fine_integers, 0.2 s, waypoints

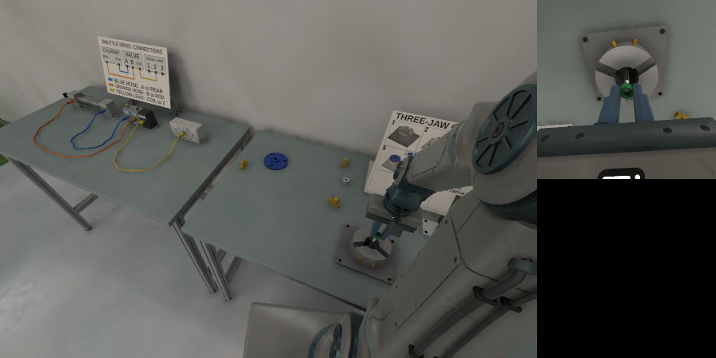R 355 -104 117, 0 0 -100, 31 95 0, 16. Base. Camera 3 159 675, 68 7 -73, 11 -99 0
35515,-10362,11655,-4856,-31026,-13,1644,0,0,0

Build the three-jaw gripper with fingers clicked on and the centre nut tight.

35512,-10347,11504,-4785,-31039,-5,0,-10,1,3
